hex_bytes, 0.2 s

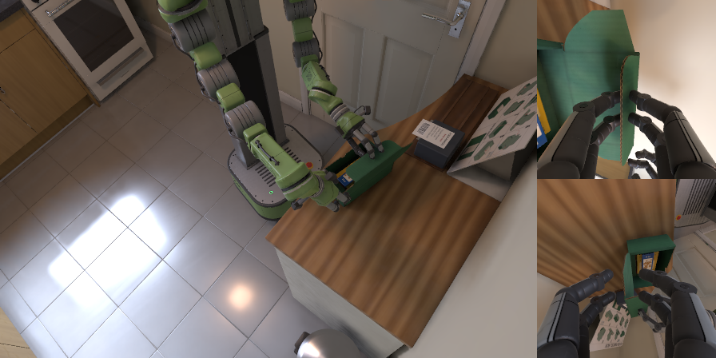R 56 966 515, 40 86 32, -50 -8 86, 35, tips 18 -26 147, 18 25 146, -18 25 147, -18 -26 147. L 186 981 647, 56 31 -77, 18 -95 -25, 0, tips 18 9 147, 18 -6 145, -18 -6 145, -18 10 146. Base. Camera 1962, -12 85 51, 99 14 0

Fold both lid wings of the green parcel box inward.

7F9802808800800800B9F8008008008008008008008008008008008007EF7D48127657FF7F8FFF8008008008008177FB80080C7FB800810802800800800
